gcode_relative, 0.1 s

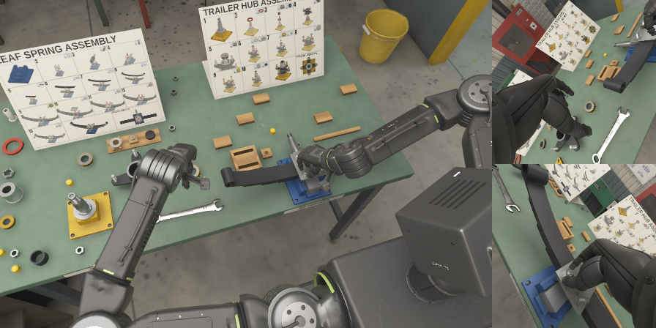R 426 -1 114, 0 1 -100, 90 43 0, 9, tips 13 22 105, 13 52 106, 6 37 62, -8 35 55, -18 34 49. L 452 310 233, 0 0 -100, -90 43 0, 45, tips 13 0 104, 13 -79 106, 6 -37 62, -8 -34 55, -18 -33 50. Base. Camera 41 323 988, 45 -17 -88, -30 -95 3

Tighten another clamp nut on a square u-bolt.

T1 G91 G1 X0.0 Y-0.1 Z-0.3 A0.0 B0.0 C0.0 S12.8
T1 M100 (thumb) -3.8 0.7 0.0
T1 M100 (index) 4.3 -1.2 0.0
T2 G91 G1 X0.0 Y0.0 Z0.0 A0.0 B0.0 C0.0 S44.8
